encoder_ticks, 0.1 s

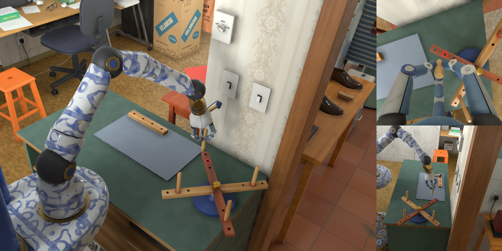R joints -9 40 -37 91 34 43 98, 616 -159 197, 27 -9 -96, -71 -69 -14, 10, tips 0 -14 145, 12 7 146, -11 6 146. Torso joints 579. Base. Camera -348 -728 1114, 65 44 -61, 61 -79 8
1941,2499,1632,3081,2430,2534,3158,10,0,-14,145,12,7,146,-11,6,146,579,0,0,2048

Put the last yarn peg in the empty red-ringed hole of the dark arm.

1969,2518,1643,3084,2447,2513,3141,0,0,1,138,-6,-5,134,7,-5,134,579,0,0,2048
